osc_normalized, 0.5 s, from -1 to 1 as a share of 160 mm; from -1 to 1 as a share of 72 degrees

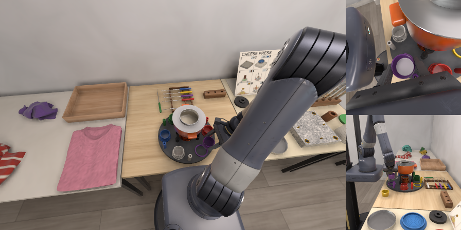R 283 -69 117, -3 57 -82, 100 5 0, 57. Base. Head -7 54. Camera 12 145 764, 58 -7 -81, -12 -99 0

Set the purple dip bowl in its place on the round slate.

[-0.010, 0.124, -0.343, 0.000, 0.003, -0.131, 0.18, 0.000, 0.000, 0.000, 0.000, 0.000]
